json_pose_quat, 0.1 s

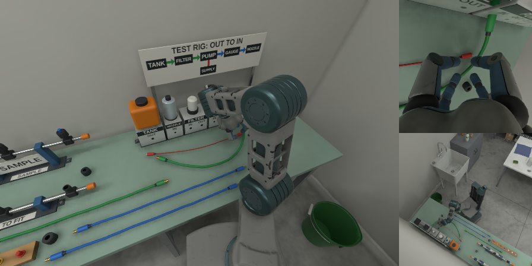R 554 -53 63, 19 -46 -87, -42 -84 35, 38, tips 0 -29 158, 29 0 157, 0 29 157, -29 0 157. Base. Head -4 47. Camera 19 158 634, 68 -5 -73, -7 -100 0
{"arm": {"position": [0.554, -0.053, 0.063], "rotation": [0.214, 0.948, -0.188, 0.142], "gripper": 0.038, "thumb": [0.000, -0.029, 0.158], "index": [0.029, 0.000, 0.157], "middle": [0.000, 0.029, 0.157], "ring": [-0.029, 0.000, 0.157]}, "base": [0.000, 0.000, 0.000], "head": [-0.067, 0.822]}

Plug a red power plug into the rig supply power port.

{"arm": {"position": [0.567, -0.067, 0.053], "rotation": [0.260, 0.932, -0.185, 0.173], "thumb": [0.000, -0.028, 0.158]}}
